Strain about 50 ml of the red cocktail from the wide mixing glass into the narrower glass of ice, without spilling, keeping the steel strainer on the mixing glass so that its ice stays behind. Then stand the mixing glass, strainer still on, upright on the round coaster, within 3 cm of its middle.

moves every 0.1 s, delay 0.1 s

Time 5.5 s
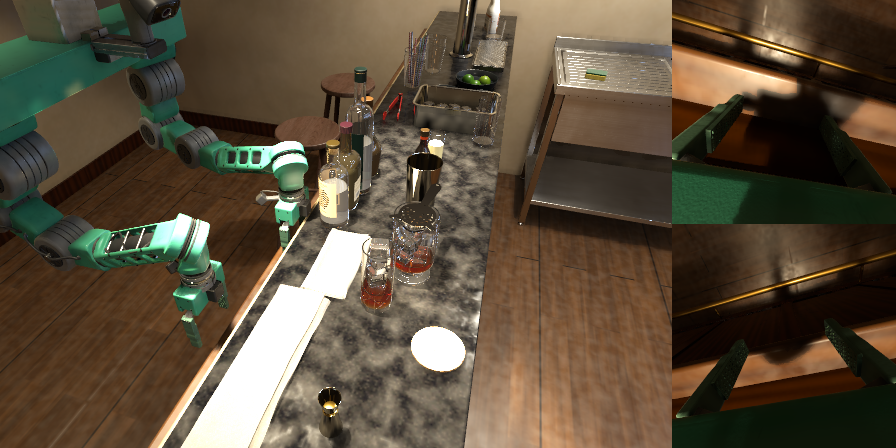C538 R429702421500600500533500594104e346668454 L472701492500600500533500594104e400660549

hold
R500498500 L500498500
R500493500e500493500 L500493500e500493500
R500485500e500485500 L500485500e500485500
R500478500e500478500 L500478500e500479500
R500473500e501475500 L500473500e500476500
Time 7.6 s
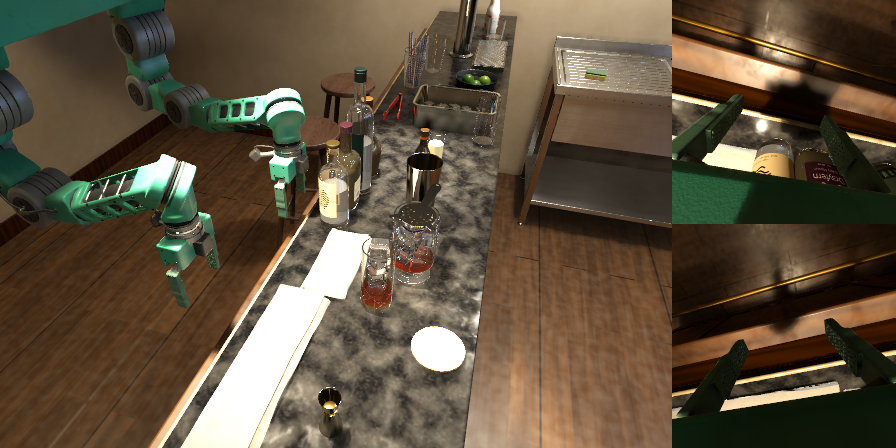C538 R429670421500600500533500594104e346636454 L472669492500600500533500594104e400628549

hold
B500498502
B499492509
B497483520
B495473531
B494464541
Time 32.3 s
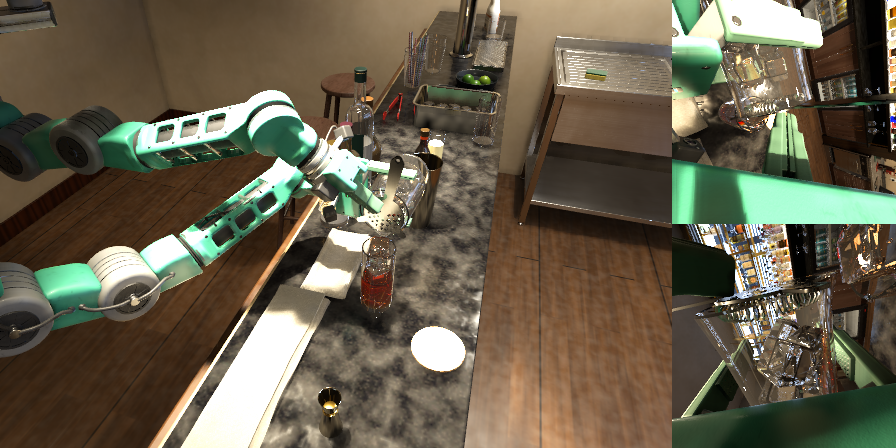C538 R537624429592499460499600494093e408640394 L522622416572569498548447430000e388598445

hold
hold
hold
hold
hold
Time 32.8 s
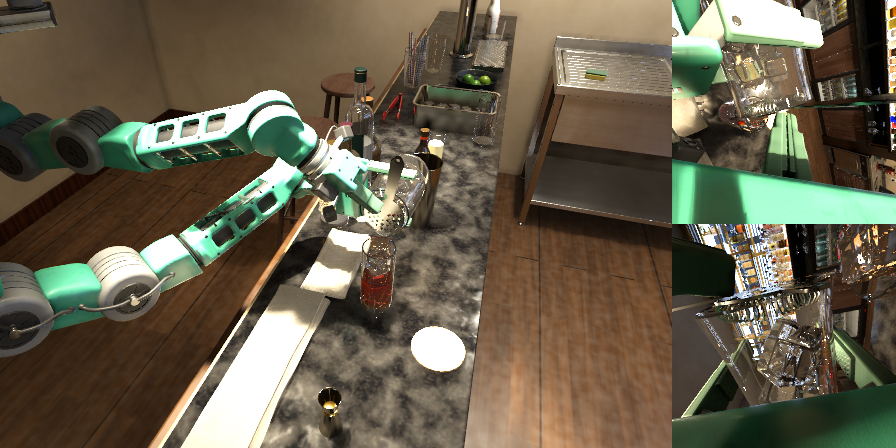C538 R537624429592499460499600494093e408640394 L522622416572569498548447430000e388598445

hold
hold
hold
hold
hold
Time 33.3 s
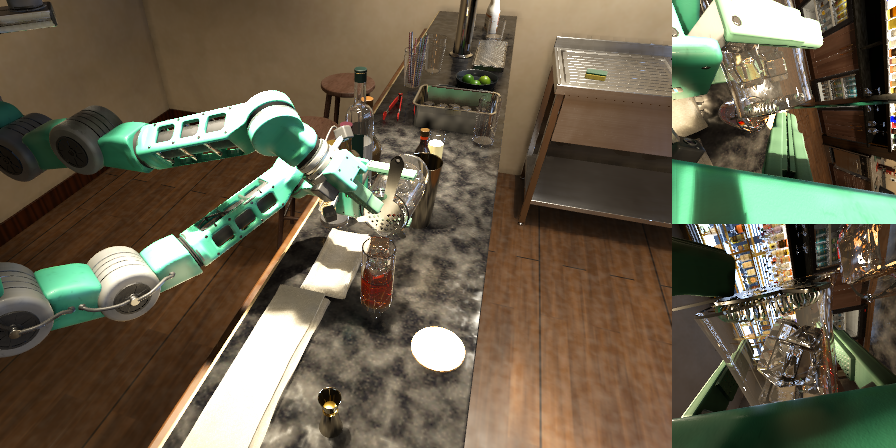C538 R537624429592499460499600494093e408640394 L522622416572569498548447430000e388598445

hold
hold
hold
hold
hold
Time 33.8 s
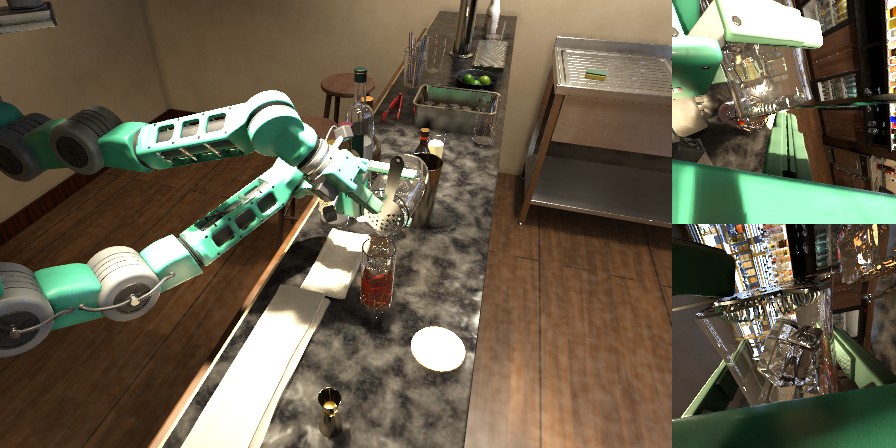C538 R537624429592499460499600494093e408640394 L522622416572569498548447430000e388598445

hold
hold
hold
hold
hold
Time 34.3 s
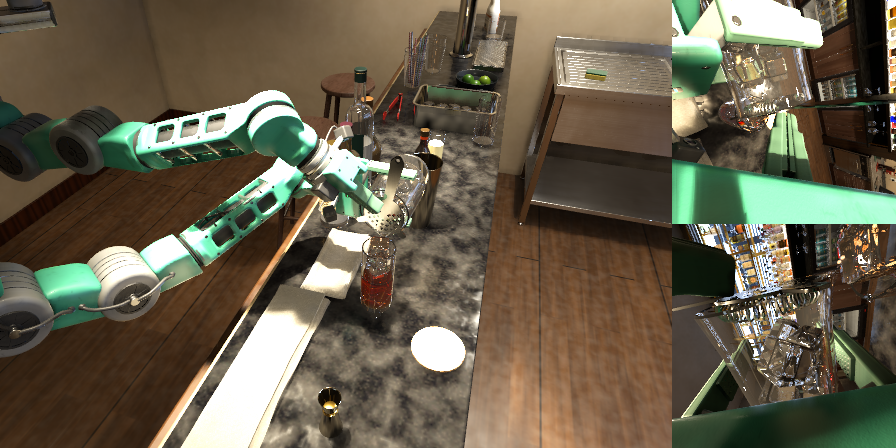C538 R537624429592499460499600494093e408640394 L522622416572569498548447430000e388598445

hold
hold
hold
hold
hold
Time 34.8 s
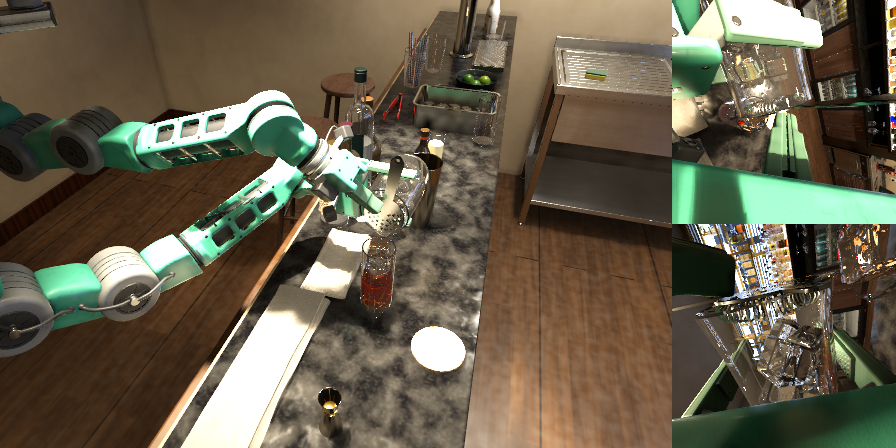C538 R537624429592499460499600494093e408640394 L522622416572569498548447430000e388598445

hold
hold
hold
hold
hold
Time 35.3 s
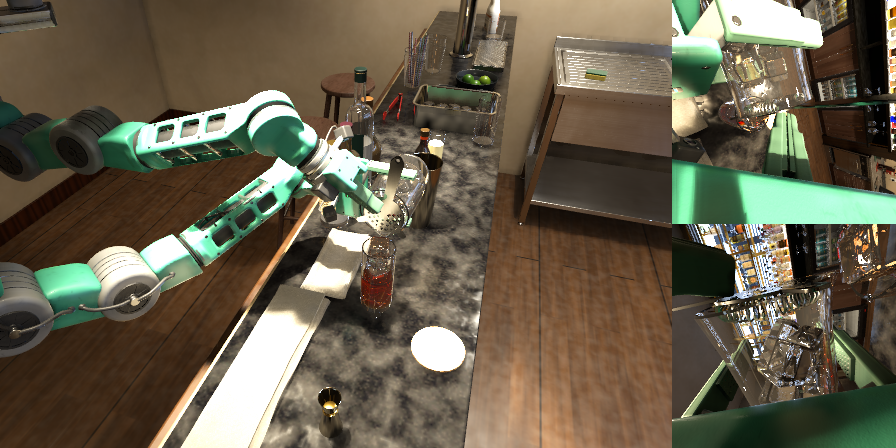C538 R537624429592499460499600494093e408640394 L522622416572569498548447430000e388598445

hold
hold
hold
hold
hold
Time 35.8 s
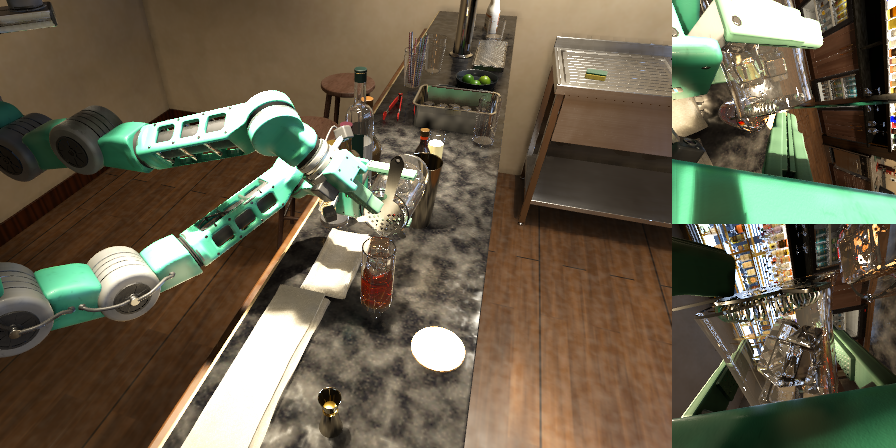C538 R537624429592499460499600494093e408640394 L522622416572569498548447430000e388598445

hold
hold
hold
hold
hold
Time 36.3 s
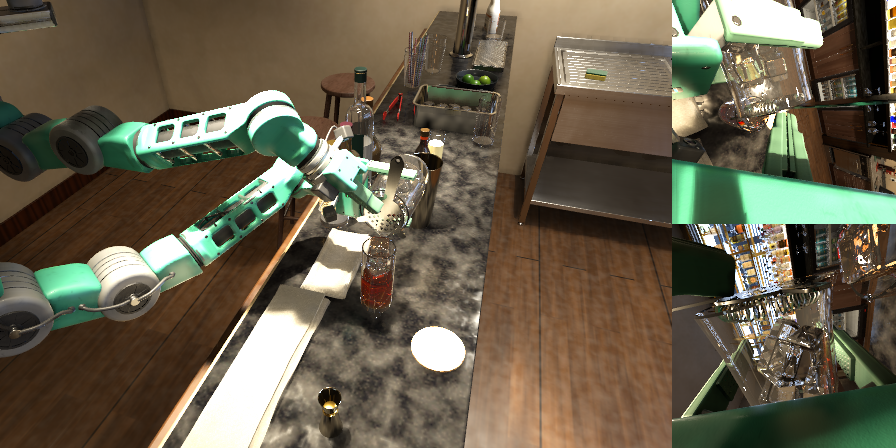C538 R537624429592499460499600494093e408640394 L522622416572569498548447430000e388598445

hold
hold
hold
R501498500500500500500
R501499501499500501500
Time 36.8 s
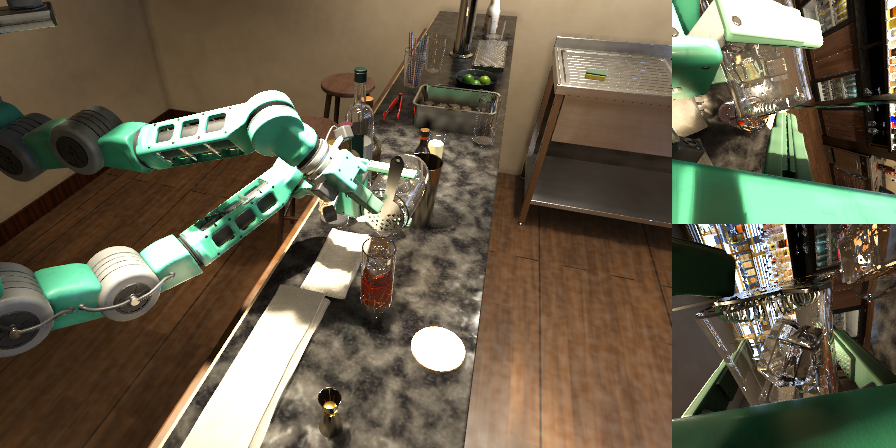C538 R537624429592499460499600494093e408640394 L522622416572569498548447430000e388598445

R501500501497500501500 L502500501
R501501502496500502500 L502500503
R502503503494500503500 L502500504
R502504504492500503500 L502499503
R503505504490500504500 L501499502
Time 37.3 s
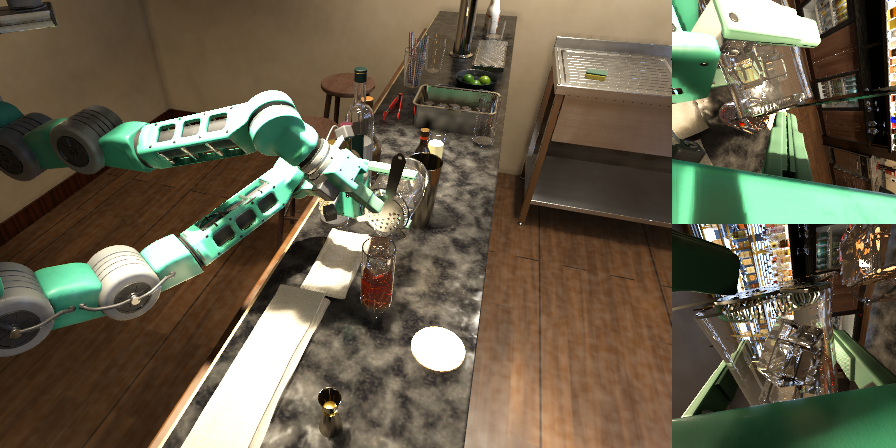C538 R537625430592499460495599486093e409639395 L523622417572569498548447430000e388597445

R503506504489500504500 L498498500
R503506504489500505500 L495495497
R504506504487500506500 L493492493
R509503503486500507500 L492489492
R516501503484500507500 L493485492
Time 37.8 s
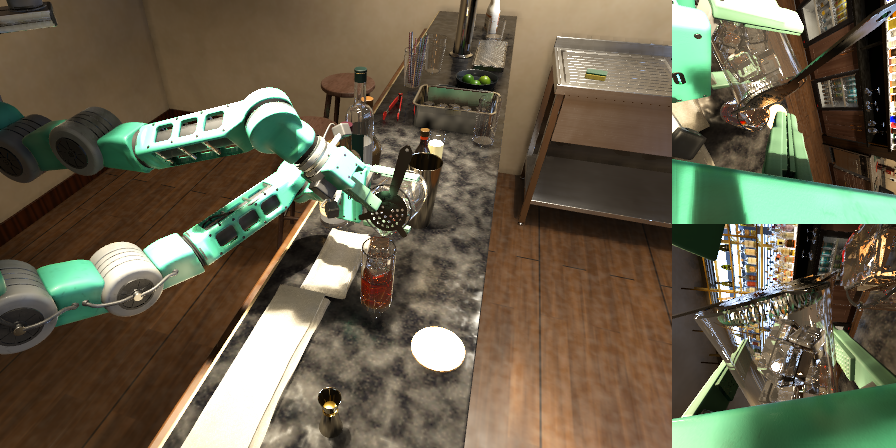C538 R539629432592499460485592464093e410638396 L521620416572569497548447430000e387599444

R525497502484500507500 L494480493
R530494500483499507500 L495476494
R532490496483498507500 L496474495
R530488492482497508500 L497474495500500501500
R527487487482496508500 L497473495
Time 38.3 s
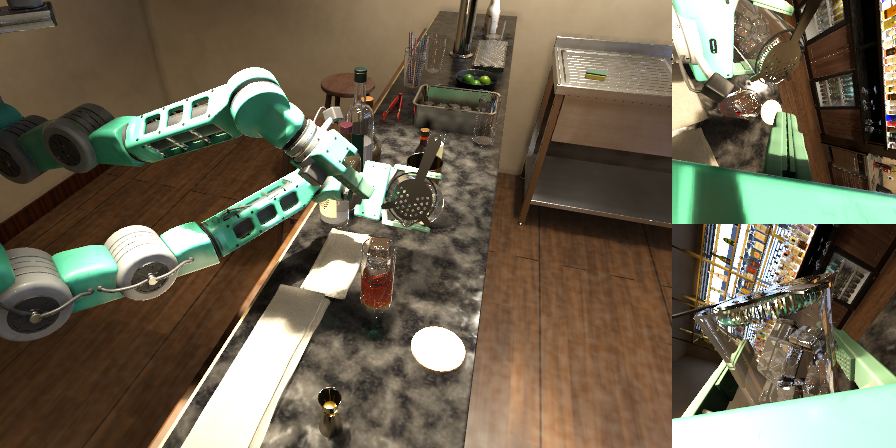C538 R552628432592499462475574438093e419630398 L518609413572569498548447430000e386593443

R523485483483495507500 L497473496
R518484479482494506500 L497474496
R513485477482494506500 L497474496
R510486473482495506500 L497475496
R507486472482495506500 L498478496
